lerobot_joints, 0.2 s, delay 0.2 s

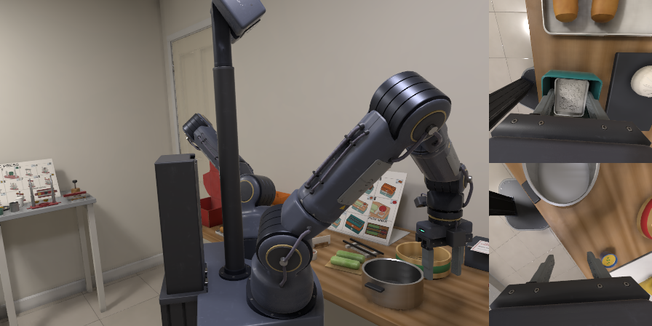R joints 16 32 32 107 -43 59 -53, 438 -172 160, 0 0 -100, 100 7 0, 64. L joints -39 -39 -106 133 -80 42 106, 100 455 35, 0 -1 -100, 89 46 0, 58. Torso joints 590. Base. Camera -92 -851 559, 12 98 -16, 99 -13 -5
{"right_j1.pos": 15.6, "right_j2.pos": 32.0, "right_j3.pos": 32.0, "right_j4.pos": 106.6, "right_j5.pos": -43.4, "right_j6.pos": 59.1, "right_j7.pos": -53.5, "right_grip.pos": 58, "left_j1.pos": -39.4, "left_j2.pos": -39.1, "left_j3.pos": -106.3, "left_j4.pos": 133.0, "left_j5.pos": -79.6, "left_j6.pos": 41.8, "left_j7.pos": 106.0, "left_grip.pos": 53, "t1.pos": 590.4, "forward.pos": 0.0, "left.pos": 0.0, "turn_left.pos": 0.0}

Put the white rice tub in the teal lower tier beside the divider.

{"right_j1.pos": 15.6, "right_j2.pos": 32.0, "right_j3.pos": 32.0, "right_j4.pos": 106.6, "right_j5.pos": -43.4, "right_j6.pos": 59.1, "right_j7.pos": -53.5, "right_grip.pos": 58, "left_j1.pos": -39.3, "left_j2.pos": -39.1, "left_j3.pos": -106.3, "left_j4.pos": 133.1, "left_j5.pos": -79.5, "left_j6.pos": 41.8, "left_j7.pos": 106.0, "left_grip.pos": 66, "t1.pos": 590.4, "forward.pos": 0.0, "left.pos": -0.1, "turn_left.pos": 0.0}
